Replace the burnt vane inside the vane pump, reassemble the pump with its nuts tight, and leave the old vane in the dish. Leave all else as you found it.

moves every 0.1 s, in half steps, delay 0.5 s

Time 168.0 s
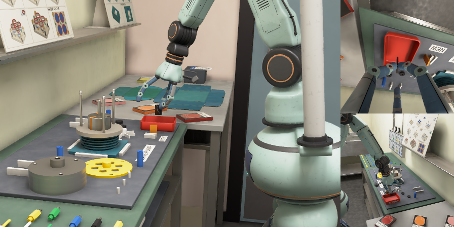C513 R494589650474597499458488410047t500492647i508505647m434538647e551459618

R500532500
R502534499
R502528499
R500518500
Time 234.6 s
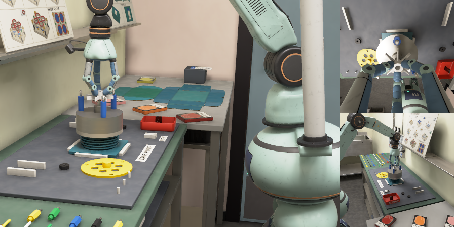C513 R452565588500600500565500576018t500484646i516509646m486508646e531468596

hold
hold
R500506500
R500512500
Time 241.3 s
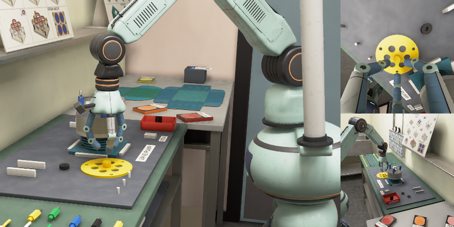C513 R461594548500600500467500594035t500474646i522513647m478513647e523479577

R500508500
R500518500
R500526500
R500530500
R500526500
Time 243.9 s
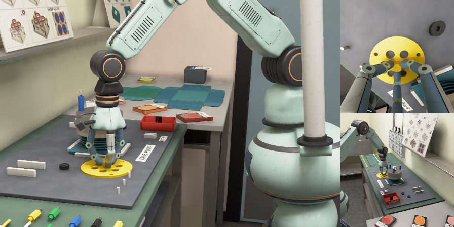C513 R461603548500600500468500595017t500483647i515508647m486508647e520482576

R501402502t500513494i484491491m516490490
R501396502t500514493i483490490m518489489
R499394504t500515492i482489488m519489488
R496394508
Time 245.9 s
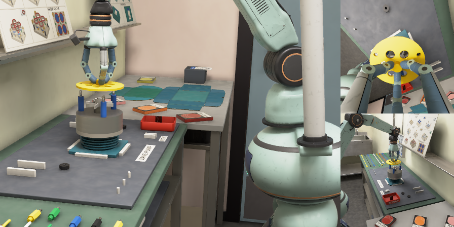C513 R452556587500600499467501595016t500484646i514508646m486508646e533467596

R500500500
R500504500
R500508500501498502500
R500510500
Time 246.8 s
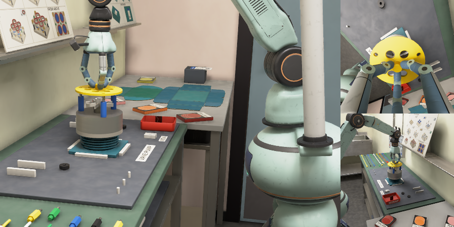C513 R451560588499600500467500594016t500484646i514508646m486508646e532467596

R500510500
R500510500t500514493m518488488
hold
hold
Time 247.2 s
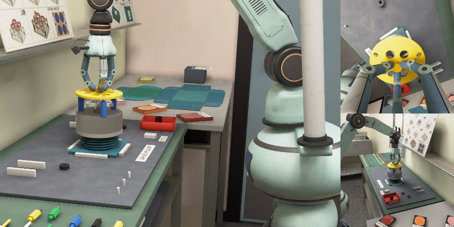C513 R451562588499600500467500594016t500484646i515508646m487508646e532468596

hold
Rt500507497i490495495m509494495
Rt500501500i499500500m501500500
Rt500498500i502501500m498501500
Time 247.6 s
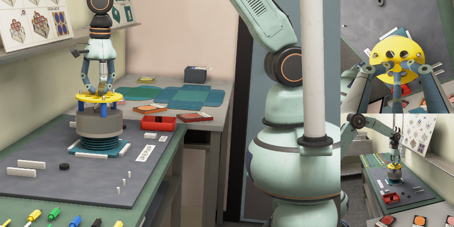C513 R451564588499600500467500594016t500484646i515508646m487508646e531468596

R500498500t500496500i503502500m497502500
R500488500t500490499i508504499m491505499
R501472502500498500500t500490500i508505500m491505500
R504462511500488500500t500494500i506503500m493503500
R504462526500476500500i502501500m497501500
R510476556502462499500
R516490581502450499500
R521498596501444497500
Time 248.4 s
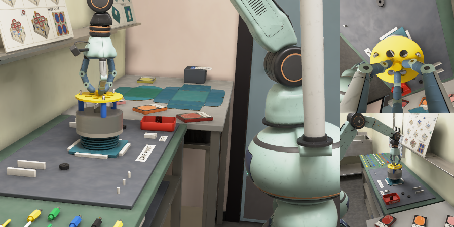C513 R451562588499600500466500594030t500477646i520511646m481511646e532468596

R523502604502444499500
R521504605500444500500
R520508599502444499500
R518520587502446499500
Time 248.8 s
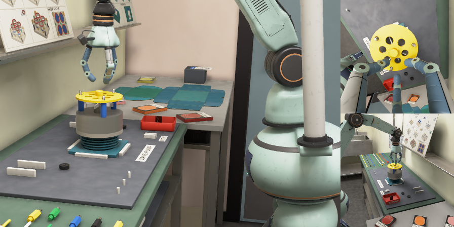C513 R453556597499600500446499584038t500473646i523513646m476513646e535466599

R517528577502446499500
R513538567502444499500
R512550557502444499500
R511562547502444499500
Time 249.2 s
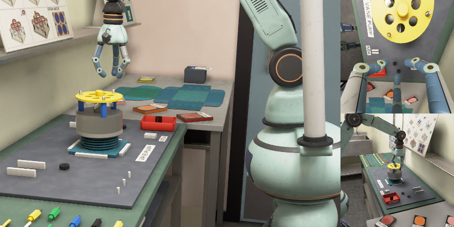C513 R458556619499600499416500555038t500473646i523513646m476513646e538464606

R508570537502446499500
R506582523502446499500
R503592516503446501500
R501588508501456502500
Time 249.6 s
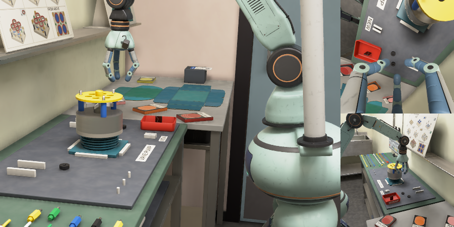C513 R461565637500600499401500511038t500473646i523513646m476513646e536466613

R501580502500470500500
R500560500500484500500
R500538500
R502518499
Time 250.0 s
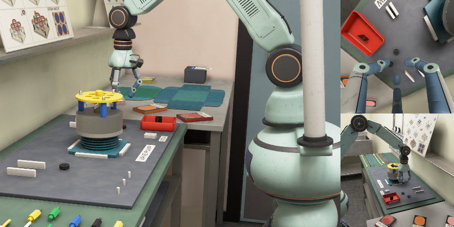C513 R463580642500600500403500475038t500473646i523513646m476513646e532470617

hold
hold
hold
hold
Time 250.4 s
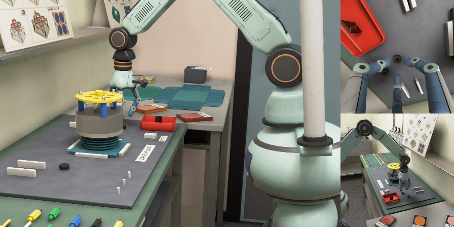C513 R462596643500600500410500457038t500473646i523513646m476513646e525477620

R500508500
R500518500
R498526501
R500530500
R500526500
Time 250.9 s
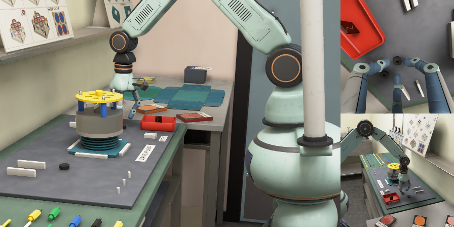C513 R463597643500600500410500457038t500473646i523513646m476513646e524478620

R500516500
R500508500
hold
hold
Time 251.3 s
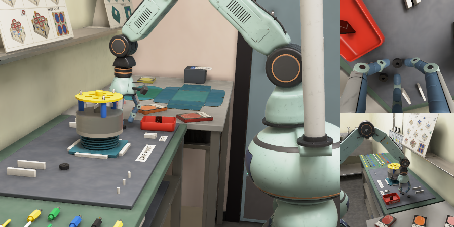C513 R463601643500600500410500457038t500473646i523513646m476513646e522479620

hold
Rt500505500i496498500m504498500
hold
Rt500505500
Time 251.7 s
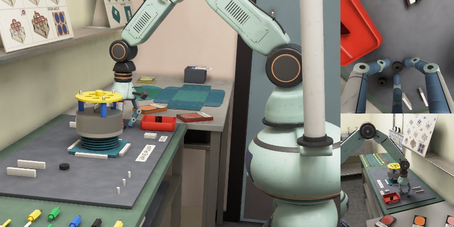C513 R463605643500600500410500457038t500473646i523513646m476513646e521481621

Rt500505500i496498500m504498500
Rt500505500i496498500m504498500
Rt500505500
Rt500505500i496498500m504498500
Rt500499500i501500500m504498500
Rt500503499i497497499m503498499
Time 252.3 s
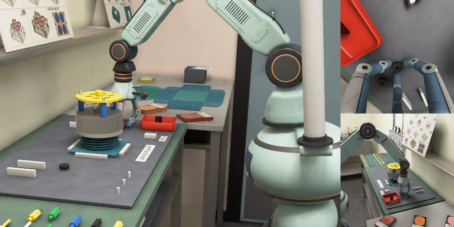C513 R463605643500600500410500457030t500478646i520511646m480511646e521481621

R500500500t500507497i491494496m508495496
R500488500t500509496i489494495m508495495
R500472500500496500500
R500448500502484499500
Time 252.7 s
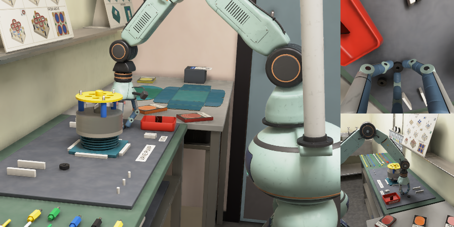C513 R463605643500600500410500457023t500482647i518511647m483510647e521481621

R500428500502468499500
R499414498500448500500
R499406496500432500500
R497408490499424498500i490493495m508495496
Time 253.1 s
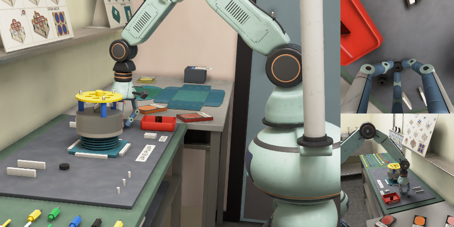C513 R463604643500600500410500457021t500482647i517510647m484509646e521481621

R493414485501424497500t500509496i489492494m510494495
R488424477502424499500t500510495i487491493m511494494
R484432470500424500500m512493494
R481444462499426498500
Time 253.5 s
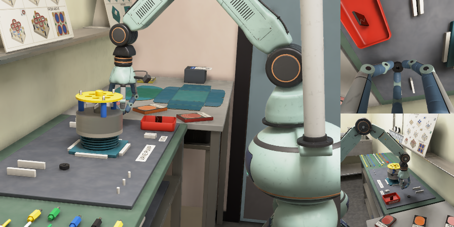C513 R462586643499600500427500432021t500483646i517510647m484509646e530472618

R477454455499426498500
R472462446500424500500
R469470438500424500500
R466480427500424500500
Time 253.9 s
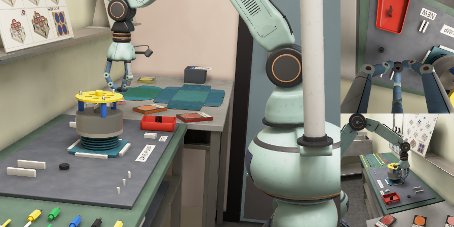C513 R461570640500600501470500405021t500483646i517510646m484509646e534468614

R461490420500424500500
R460496416500426500500
R456498411500426500500
R456498409500424500500
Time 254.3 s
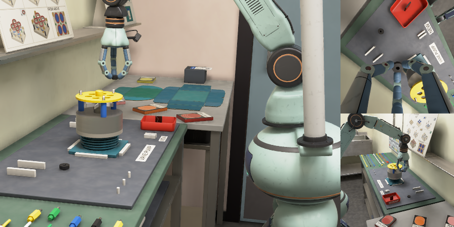C513 R455558628500600500533500406020t500483646i517510646m485509646e535466609

R459500414500428500500
R466508427498442501500
R474518445498458501500
R484522470498476501500t500508497i489492494m509495496
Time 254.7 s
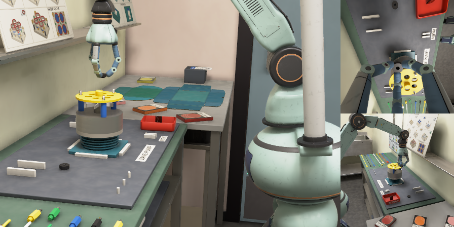C513 R448556613500600500575500433020t500483646i517510646m485509646e531469605

R494522489t500507497i491493495m507496497
hold
hold
hold
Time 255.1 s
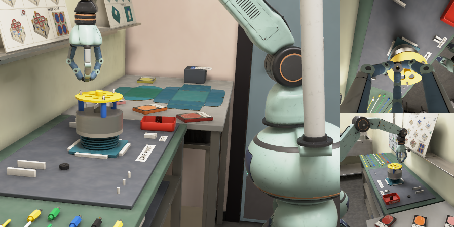C513 R440556595500600501598500479020t500483646i517510646m485509646e524474598

R498502501
R498504501
hold
R500502500
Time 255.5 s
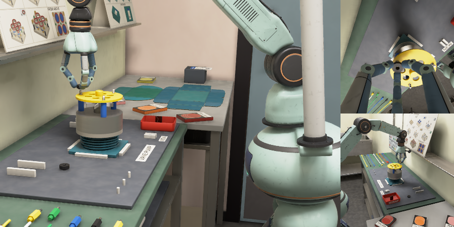C513 R437560591500600500600500490021t500483646i517510646m484509646e521477596

R500504500
hold
R500502500
R500502500
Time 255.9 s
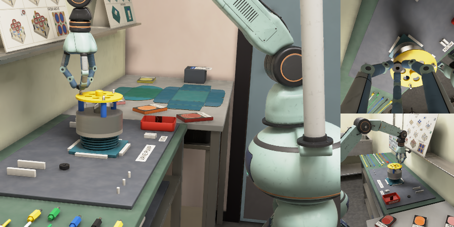C513 R437561591500600500599500490021t500483646i517510646m484509646e521477597

R500504500500524500500
R502504499500566500500
R503504501500594500500
R500502500500602500500t500509496i489492494m510495495
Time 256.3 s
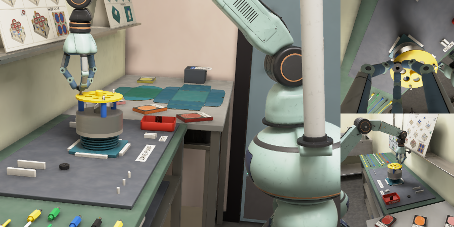C513 R437561591500600500599500490021t500483646i517510646m484509646e521477597

R500502500500602500500t500510496i488491493m511494495
R500502500498602501500t500511495i487491492m512494494
R500502500498604501500
R500504500500606500500i487491493
